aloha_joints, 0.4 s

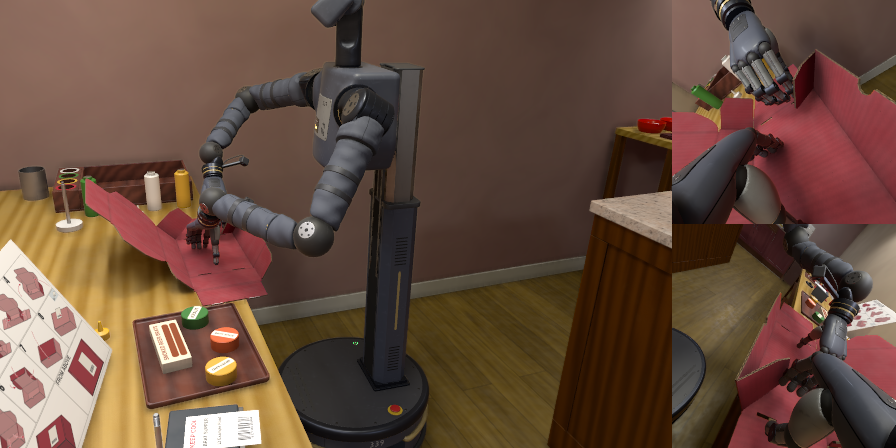R joints 68 57 -101 111 102 -33 -51, 401 -131 831, 1 10 -99, 5 99 10, 47, tips 15 16 125, 21 79 126, 4 78 125, -13 78 121, -27 80 109. L joints 32 26 -53 98 58 -62 -29, 454 15 795, 2 -2 -100, -22 98 -3, 96, tips 15 10 122, 21 -106 124, 4 -106 125, -13 -107 122, -28 -103 103. Torso joints 715. Base. Camera 554 1522 1480, -28 -88 -37, -96 29 2
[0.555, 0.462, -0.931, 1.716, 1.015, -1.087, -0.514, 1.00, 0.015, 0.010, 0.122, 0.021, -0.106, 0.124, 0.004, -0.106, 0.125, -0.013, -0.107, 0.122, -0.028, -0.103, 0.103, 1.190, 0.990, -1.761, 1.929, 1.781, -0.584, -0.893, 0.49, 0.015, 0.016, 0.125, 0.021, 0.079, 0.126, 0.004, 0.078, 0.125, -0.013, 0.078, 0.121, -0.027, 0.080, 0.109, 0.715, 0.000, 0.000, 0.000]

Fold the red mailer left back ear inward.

[0.563, 0.466, -0.934, 1.711, 1.022, -1.113, -0.510, 0.76, 0.014, -0.009, 0.125, 0.021, -0.094, 0.125, 0.004, -0.093, 0.125, -0.013, -0.095, 0.122, -0.028, -0.093, 0.108, 1.354, 1.003, -1.772, 2.002, 1.672, -0.616, -0.560, 1.00, 0.015, -0.012, 0.124, 0.021, 0.106, 0.125, 0.004, 0.106, 0.125, -0.013, 0.104, 0.121, -0.027, 0.104, 0.102, 0.714, 0.000, 0.000, 0.000]
